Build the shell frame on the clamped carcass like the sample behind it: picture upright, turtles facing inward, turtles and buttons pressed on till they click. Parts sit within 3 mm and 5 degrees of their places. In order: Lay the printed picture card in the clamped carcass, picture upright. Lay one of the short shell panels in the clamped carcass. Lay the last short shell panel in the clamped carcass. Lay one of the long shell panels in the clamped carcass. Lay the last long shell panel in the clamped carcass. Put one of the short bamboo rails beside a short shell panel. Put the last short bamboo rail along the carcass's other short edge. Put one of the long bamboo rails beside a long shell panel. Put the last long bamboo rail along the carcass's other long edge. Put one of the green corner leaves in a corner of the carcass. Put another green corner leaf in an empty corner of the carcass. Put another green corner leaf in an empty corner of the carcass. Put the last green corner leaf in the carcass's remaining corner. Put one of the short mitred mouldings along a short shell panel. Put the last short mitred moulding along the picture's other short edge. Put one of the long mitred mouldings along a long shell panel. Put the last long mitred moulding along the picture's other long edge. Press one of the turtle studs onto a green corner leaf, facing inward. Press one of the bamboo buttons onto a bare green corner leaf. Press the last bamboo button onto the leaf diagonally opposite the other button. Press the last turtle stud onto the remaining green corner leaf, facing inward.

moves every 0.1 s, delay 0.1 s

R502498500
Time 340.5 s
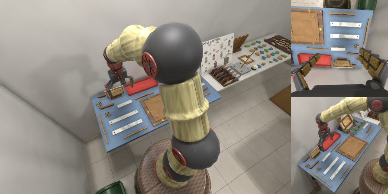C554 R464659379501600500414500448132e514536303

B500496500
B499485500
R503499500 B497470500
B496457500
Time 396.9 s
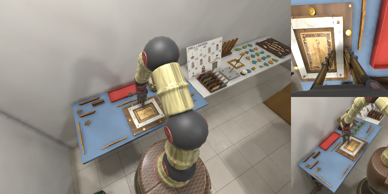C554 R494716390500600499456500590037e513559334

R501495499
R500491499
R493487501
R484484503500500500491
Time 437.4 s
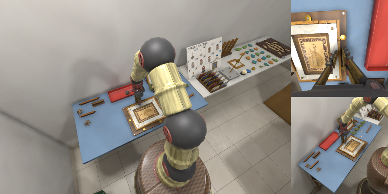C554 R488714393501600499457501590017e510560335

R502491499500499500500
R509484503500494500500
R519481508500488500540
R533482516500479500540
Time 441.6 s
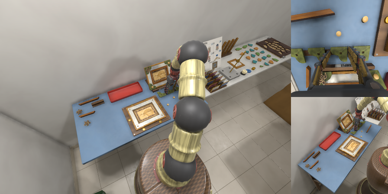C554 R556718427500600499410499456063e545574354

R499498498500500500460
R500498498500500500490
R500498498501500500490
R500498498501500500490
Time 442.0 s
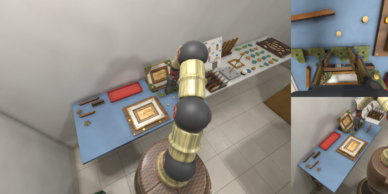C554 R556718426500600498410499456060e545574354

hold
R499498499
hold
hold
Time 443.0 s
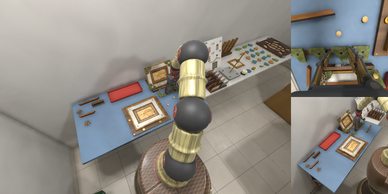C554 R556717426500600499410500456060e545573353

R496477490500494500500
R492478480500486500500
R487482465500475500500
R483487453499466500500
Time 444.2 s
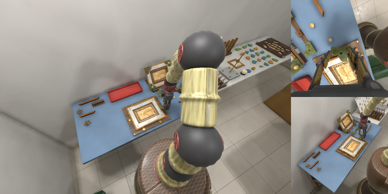C554 R538705379500600500514500401060e536549321

R490504475499481501500
R495505487499490501500
R499505495
R500503499
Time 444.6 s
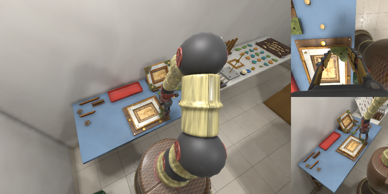C554 R534707368500600499544500410060e534547317

R501501499
hold
hold
hold
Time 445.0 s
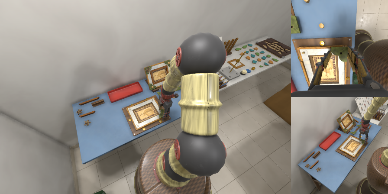C554 R534709367500600499544499410060e534548317

R500498500
hold
hold
R500498500
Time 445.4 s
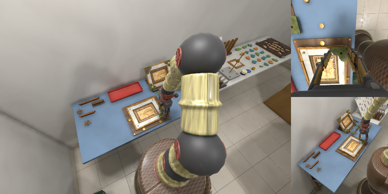C554 R534709368500600499544499410060e534548317

hold
hold
hold
R500502498
R499504498
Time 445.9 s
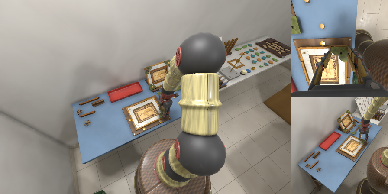C554 R534709368500600499544499410060e534548318

R499505498
R499503498
R499503498
R500503499
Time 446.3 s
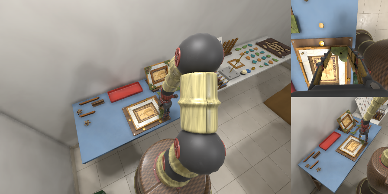C554 R533711368500600499544499410060e534549319

R500503499
R500502499
R500502499
R500503499
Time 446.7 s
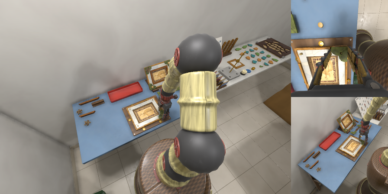C554 R533712368500600499544499410060e534550320

hold
hold
R500499499501500500511
hold
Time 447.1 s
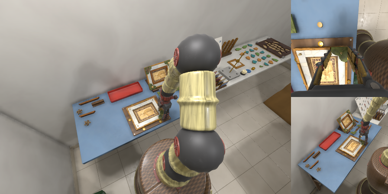C554 R533713367500600499544499410060e534550321

hold
hold
hold
hold
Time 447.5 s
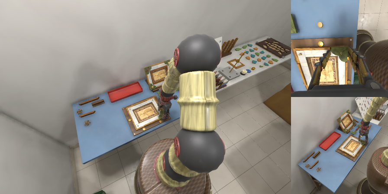C554 R533714368500600500544500410070e534550321

hold
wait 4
R500499498
hold
hold
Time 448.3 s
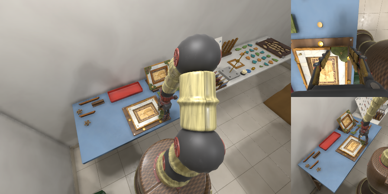C554 R533714367500600500544500410071e534550321

R500498499
R500495499
R501490500
R505485506
R511483514500500500505
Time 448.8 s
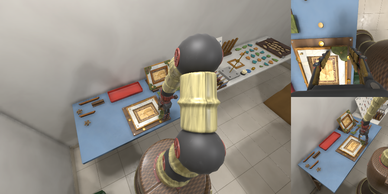C554 R533711368500600500544500410071e534550320

R520485527
R528488537499500500500
R533493544
R535497547
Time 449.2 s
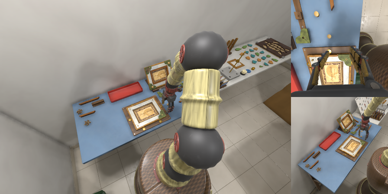C554 R542706380499600499544499410076e537549322

R535499546
R534498546
R534498545
R534498546
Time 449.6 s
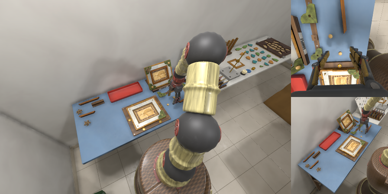C554 R557706400499600498544499410076e544555333

R534498546
R534498546
R534498546
R534498545
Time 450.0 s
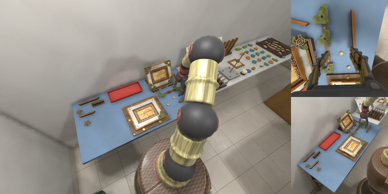C554 R571706419499600498544499410076e551564344

R533498545501500499500
R532499544
R528501539
R523505531
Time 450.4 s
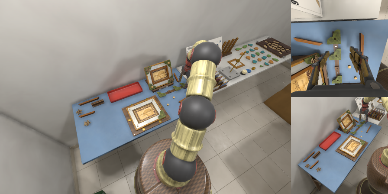C554 R585706438500600498544498410076e558576355

R514508519
R506510509
R501507502
R500505499
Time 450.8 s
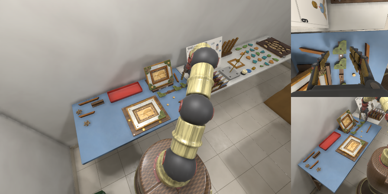C554 R590711445500600498544498410076e562585361

hold
hold
hold
hold
hold
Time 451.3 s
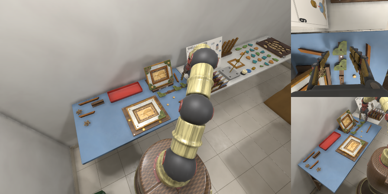C554 R590712446500600499544499410076e562586361

hold
hold
R499498498
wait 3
R500502499
R500506500
R500510499
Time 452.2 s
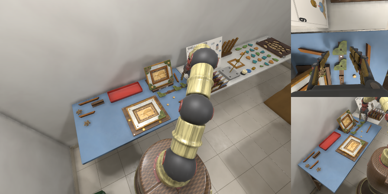C554 R590712446500600499544499410076e562587361

R500511499
R500509498
R500505498
R500501499
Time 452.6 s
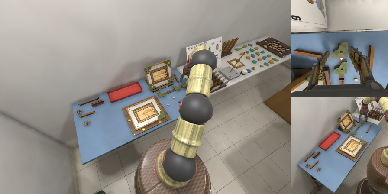C554 R590718446500600499544499410076e563590363

hold
hold
R500498499500500500460
R500498498500500500460
R499498498500500500460
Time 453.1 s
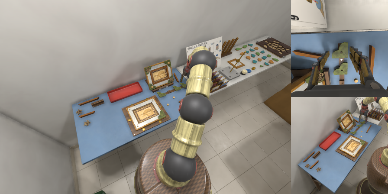C554 R590719446500600499544499410076e563590363

hold
R499497499500500500460
R500498499500500500460
R500498499500500500490
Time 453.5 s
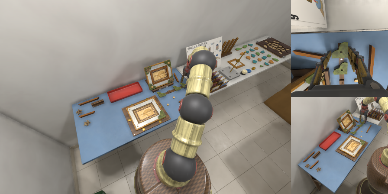C554 R590718446500600498544499410061e563590363

R500498498500500500490
R500498498500500500490
hold
hold
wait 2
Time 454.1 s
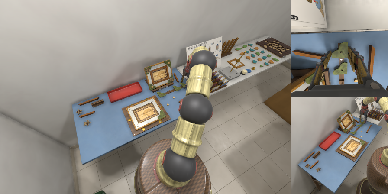C554 R590718446500600498544498410060e563590363

hold
R499494499
R499489499
R500483499
R499480497500502500500
R494478494500508500500
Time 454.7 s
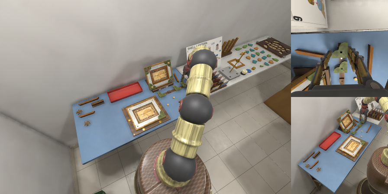C554 R590715446500600498544499410060e563588362

R487478491500515500500
R476481484500527499500
R468486479500538499500
R463493475500544500500
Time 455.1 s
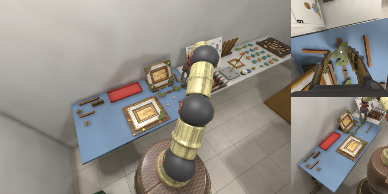C554 R585707442500600499523499403060e559580358

R462496475500547500500
R462499474499548500500
R461498474499548500500
R461499474500548501500
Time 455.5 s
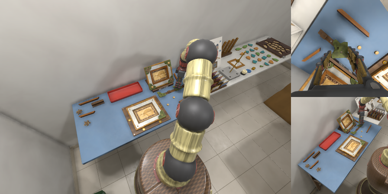C554 R570706433501600499459500409060e551571352

R461498474500548500500
R461498473500548500500
R461498474500549500500
R462498474500549501500
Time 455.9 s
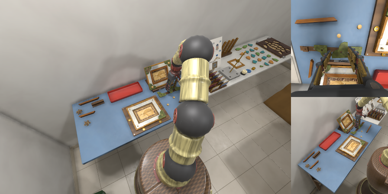C554 R554706423501600499410500456060e543565346

R462498474500548501500
R461498474500548500500
R461498474500548500500
R461498474500548501500
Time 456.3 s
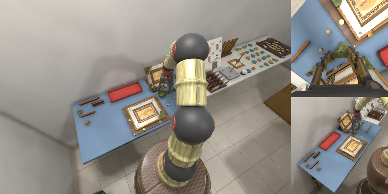C554 R538706413501600500403501524060e535560340

R463498475500547501500
R468500478500541501500
R474503481500533501500
R483504488500522501500
